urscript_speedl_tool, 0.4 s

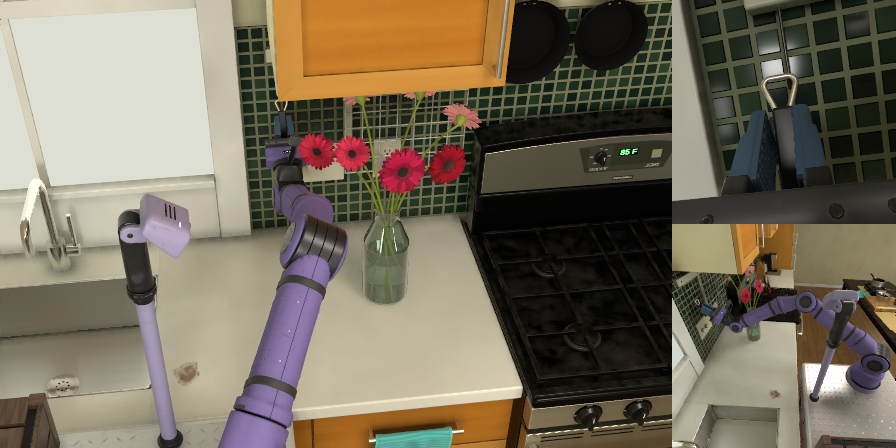R -134 1116 1812, -11 -53 84, 99 0 13, 17. Camera 1500, -1 62 79, 100 1 0

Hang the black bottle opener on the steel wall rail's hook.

speedl(in_tool([-0.001, 0.013, 0.046, 0.00, 0.03, 0.01]), a=5)
rq_move(255)
